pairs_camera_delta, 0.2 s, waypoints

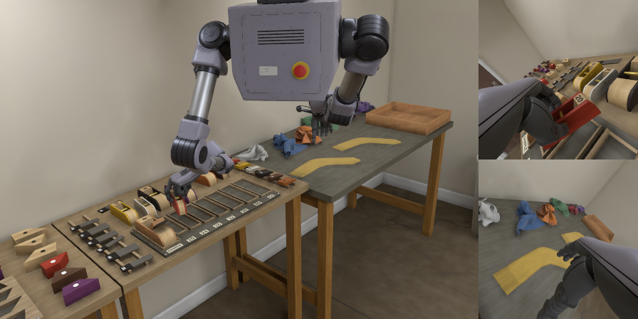R 354 -102 1947, 0 94 35, 39 -32 86, 96, tips 15 -12 123, 26 105 124, 5 106 125, -16 106 122, -40 102 103. L -235 145 1619, -17 91 37, 91 0 42, 28, tips 15 -26 124, 22 -69 125, 5 -69 124, -12 -42 56, -28 -40 51. Base. Camera 1698, -6 -92 -39

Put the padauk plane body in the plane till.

R: position x=-1 y=+0 z=+0 rotation rx=+0.2 ry=-0.2 rz=-0.3 | L: position x=-9 y=+21 z=-24 rotation rx=-0.6 ry=-8.7 rz=-3.7 grip=-14 thumb thumb_x=+7 thumb_y=-49 thumb_z=-28 index index_x=-2 index_y=+27 index_z=-10 middle middle_x=+0 middle_y=+23 middle_z=-11 ring ring_x=+0 ring_y=+1 ring_z=+0 little little_x=+0 little_y=+0 little_z=+0 | base forward=+0 left=+0 turn_left=+0.0
